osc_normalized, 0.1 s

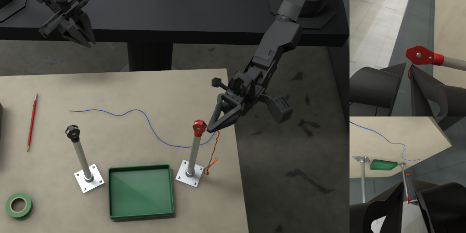R 328 -144 183, 56 68 -48, -79 61 -5, 14. L 616 141 300, 80 -60 1, 2 2 -100, 9. Camera 1031 22 1178, -45 4 -89, 1 100 4

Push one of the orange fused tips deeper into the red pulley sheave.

[0.000, 0.000, 0.000, 0.000, 0.000, 0.000, 0.59, 0.000, 0.000, 0.000, 0.000, 0.000, 0.000, 0.73]
